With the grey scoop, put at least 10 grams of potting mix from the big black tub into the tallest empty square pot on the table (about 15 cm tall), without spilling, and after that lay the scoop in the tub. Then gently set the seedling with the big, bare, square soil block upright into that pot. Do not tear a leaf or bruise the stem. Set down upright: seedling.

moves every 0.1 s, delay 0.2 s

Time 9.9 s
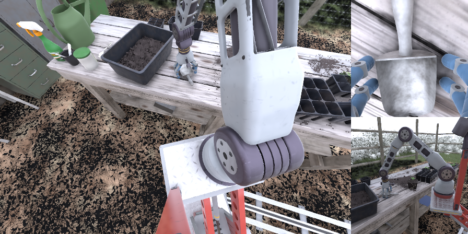C565 R518637392514599503404514477092t518444647i518552646m482553647r482445647e522497338

R499501500t500507499i500495500m500495500r500504499
R499500500r500504500
Rt500503500i500494500m500494500r500506500
Ri500494500m500495500r500506500
Rt500501500i500494500m500495500
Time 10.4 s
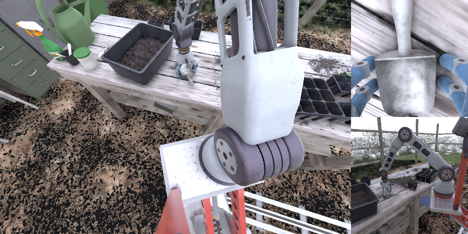C565 R518637392514599503404515477083t518451646i518549646m482550646r482448646e522497338

Rt500502500i500494500m500495500r500505500
Rt500503500i500495500m500495500r500506500
Rt500504500i500495500m500495500
Rt500504500i500495500m500495500r500505500
Rt500504500i500495500m500495500r500505500
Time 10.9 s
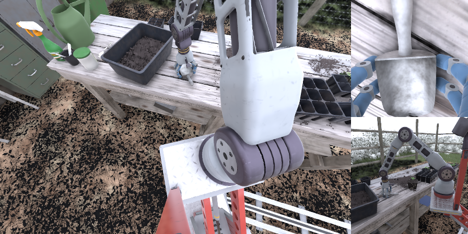C565 R518637392515599504404516477072t518453646i518541646m482543646r482456646e522497338

Rt500505500i500495500m500495500r500505500
Rt500505500i500495500m500495500r500505500
Rt500505500i500495500m500500501r500500501
Ri500494499m500493499r500507499
Rt500513498i500481496m500480496r500520496
Rt500522496i500468491m500467491r500533491
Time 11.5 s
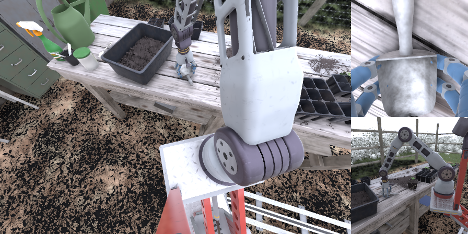C565 R518637392515599504404516477061t518459646i518536646m482538647r482461647e522497338

Rt500523495i500467489m500468490r500532491
Rt500524494i500469489m500475492r500526491
Rt500518495i500482495m500481494r500519494
Rt500512497i500489498
Rt500506499i500491499m500482494r500513497
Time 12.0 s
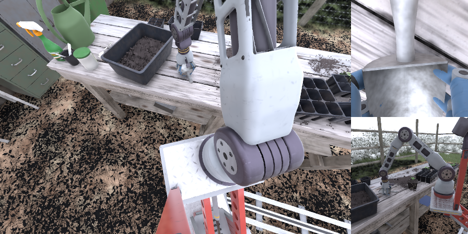C565 R518637392515599504404516477013t518481642i518510639m482512640r482487640e522497338

Ri500488497m500481493
Rt500506498m500482492
Ri500487495m500484493r500514495
R500498500t500504498i500491497m500487495r500511497
R500493500t500500501i500497500m500493499r500506500
R500486500t500497501i500502502m500497500r500502501
R500473500t500496502i500504503m500499501r500500502
R500460499t500495502i500504503m500500501r500499502
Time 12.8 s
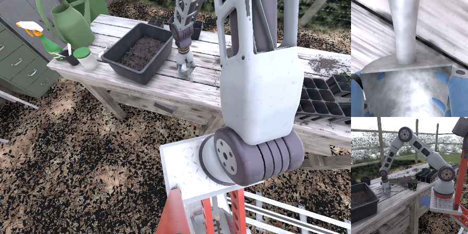C565 R518636392515599504404516477010t518484643i518510641m482511641r482488641e522497338

R500447500t500495501i500504502m500501501r500499501
R499440500t500496501r500499501
R494437501498501502500t500498500i500499499m500502501r500498501
R487439502497503504500i500499499
R477444505495506508500t500499500m500502501r500499501
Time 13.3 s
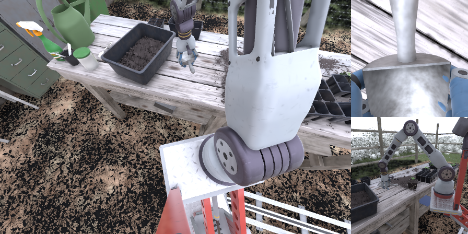C565 R518615392515599504404516477024t518477645i518517645m482516644r482483644e525485326

R467449505493509510500t500503500i500497500m500497500r500503500
R457458506490511508500
R448467507489513505500i500498500
R442479507488515503500
R439486505488516502500
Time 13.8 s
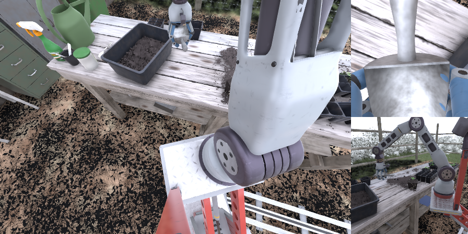C565 R505588394503600494401503488023t518477646i518516645m482517645r482482645e525479318

R438494504488516502500r500501500
R437500502488516502500
R438507501488516502500
R439512500489515503500
R440516498489515504500
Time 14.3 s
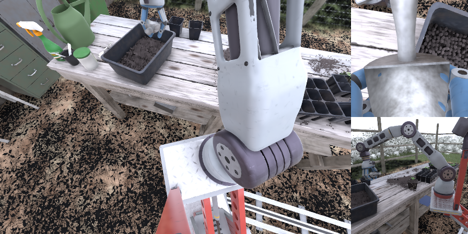C565 R475582396496597474401500515023t518477646i518516645m482517645r482482645e512492329

R442520497489515505500
R449526497487513506500
R459531498485511507500
R476533499484507508500
R490531500485503509500
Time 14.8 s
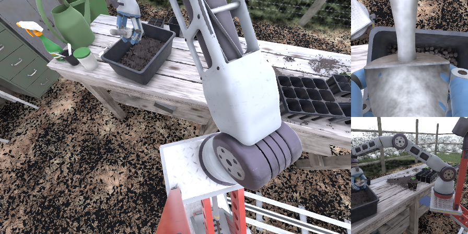C565 R445590395482589458408500539023t518477646i518516645m482517645r482482645e499511340

R500524502488501508500
R501516502492501505500
R501507501496500502500
hold
hold
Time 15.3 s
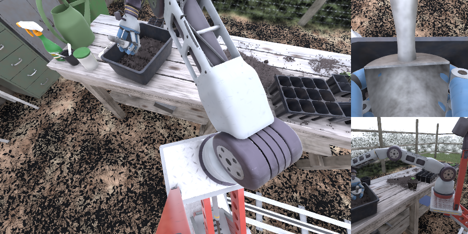C565 R438602394469575441411499545023t518477646i518516645m482517645r482482645e498530349

hold
R501506501t500504499i500496499m500494498r500505499
R502514502t500511497i500486495m500484494r500515495
R503525505t500518493i500476489m500474488r500525489
R503531507t500519493i500475488m500474488r500524489
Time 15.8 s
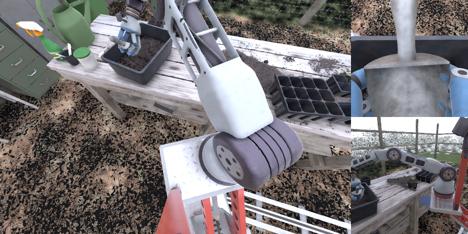C565 R438604395469574440411499545022t518478646i518516645m482516644r482483645e498531350

R503534507502501499500t500516493i500479490m500477489r500520491
R503531507503501499500i500483493m500479491r500517493
R504527506505500498500i500484494m500480492r500516494
R504527508507500497500r500516495
R505523510510500495500
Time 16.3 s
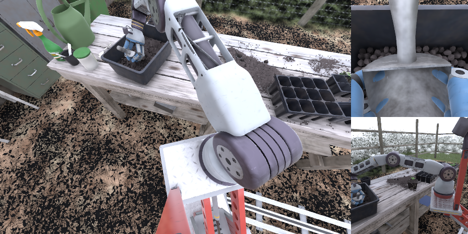C565 R440619398469576442411499546009t519484643i518509641m482511641r482490640e497540353

R507522514512500493500
R509519517514500492500
R510517519515500492500t500515495i500479491m500479492r500520493
R511515522515500493500
R512513523513500494500
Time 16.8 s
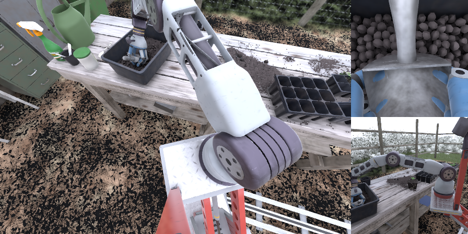C565 R443630404478588459411499545009t519484643i518509641m482511641r482489641e496539352

R514511525509501495500
R514508525507501496500
R515506526506500496500
R514504524507500496500t500516494m500478491r500520492
R511505519511501494500
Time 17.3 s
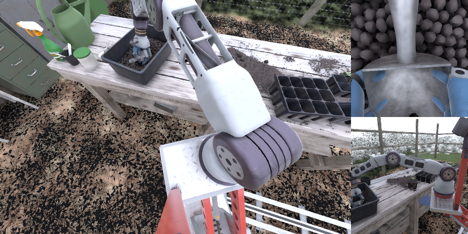C565 R449635416487596476411499545009t519484644i518509641m482511641r482489641e496538352

R508503513515501493500
R504500508517500491500
R504495506517500491500
R502488504517500491500
R501482502517500491500
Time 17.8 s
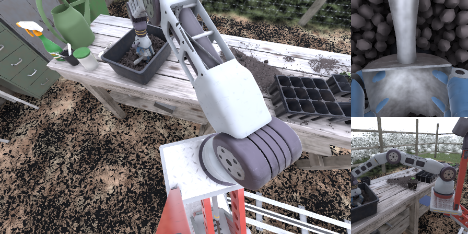C565 R453636423500600499411500545009t519484644i518509641m482511641r482490640e495534350

R499471500516500492500
R498462498513500494500
R498454497511500495500
R498452495510499495500
R498450495512498494500
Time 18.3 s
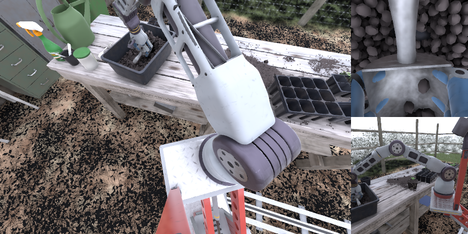C565 R454623425512596524411500545009t519484644i518509641m482511641r482490640e491519340

R498451495515496492500
R498454495518495491500
R499455495520494491500
R506457496519495491500
R517462496517497492500
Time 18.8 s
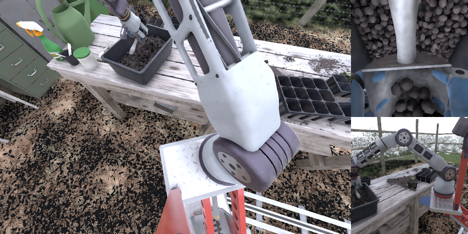C565 R453599423521585549408500539009t519484644i518509641m482511641r482490640e491502328

R537474497510502495500
R554487497504506498500
R564495497500508500500
R564496495498508501500
R564495494498509501500
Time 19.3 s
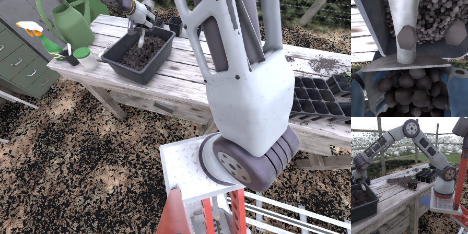C565 R470585422529572563408501540009t519484644i518509641m482511641r482490640e498490318

R564495493498509500500
R564496491498509500500
R564496490498509501500
R564496489499509501500
R563495487499509500500
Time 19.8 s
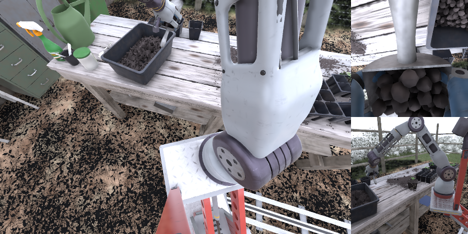C565 R502583418536574557415501553009t519484644i518509641m482511641r482490640e513481315

R562495486498509500500
R562495484498509501500
R562495483499509501500
R561495481499509501500
R561495480499509501500
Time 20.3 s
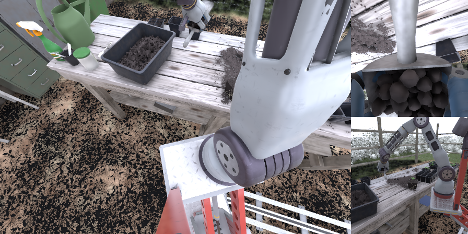C565 R534581410543576549424501565009t519484644i518509641m482511641r482490640e527474310

R561495479498509501500
R560495478498509501500
R559495477499509500500
R559495475499509500500
R557496474499509501500
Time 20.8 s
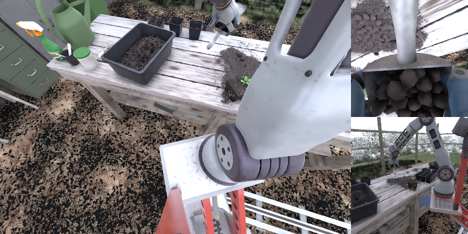C565 R565579399548578540435501576009t519484644i518509641m482511641r482490640e538469302

R552495475499509501500
R544496478499508501500
R531497485499506500500
R520498490499504500500
R509499495
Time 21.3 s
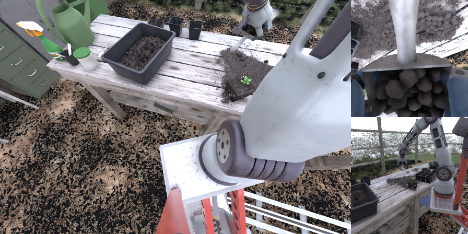C565 R590577387552579533446500584009t519484644i518509641m482511641r482490640e547466295

hold
hold
hold
hold
hold
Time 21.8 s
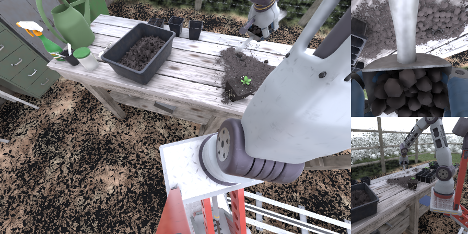C565 R594576385553579531448501586009t519484644i518509641m482511641r482490640e548466294

B500499499
B497495496
B493488489
B487477480
B483467471
B478458464
